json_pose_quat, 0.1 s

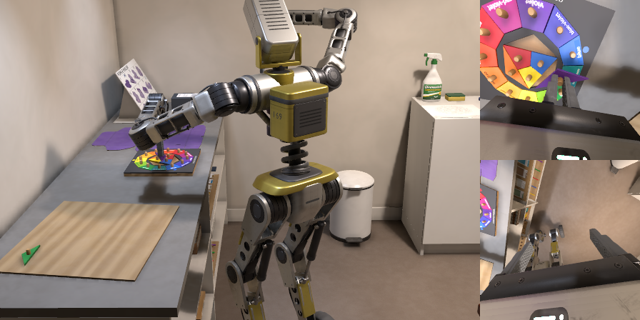R 394 -249 355, 0 0 -100, 0 -100 0, 110. L 470 257 77, 0 0 -100, -81 59 0, 11. Base. Camera -1405 1116 794, 78 -51 -35, -56 -83 -3
{"right": {"position": [0.394, -0.249, 0.355], "rotation": [0.001, 1.000, 0.000, 0.000], "gripper": 0.110}, "left": {"position": [0.470, 0.257, 0.077], "rotation": [0.001, 0.453, -0.892, 0.000], "gripper": 0.011}, "base": [0.000, 0.000, 0.000]}

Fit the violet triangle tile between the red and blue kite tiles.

{"left": {"position": [0.488, 0.214, 0.076], "rotation": [0.002, 0.339, -0.941, 0.000], "gripper": 0.000}}
